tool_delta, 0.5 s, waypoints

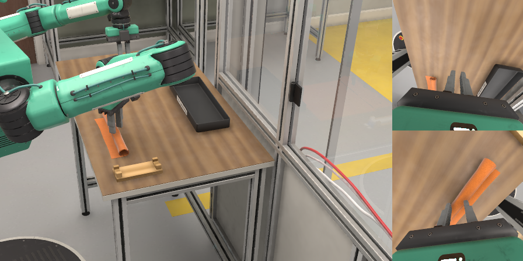R -245 988 1578, 1 100 0, -43 0 -90, 31. L -243 891 1876, 6 98 -20, 95 0 32, 13. Base. Camera 1826, 1 53 84, 100 -2 0

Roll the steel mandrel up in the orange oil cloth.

R485514490500499500499 L500500501500501500500 B500500500
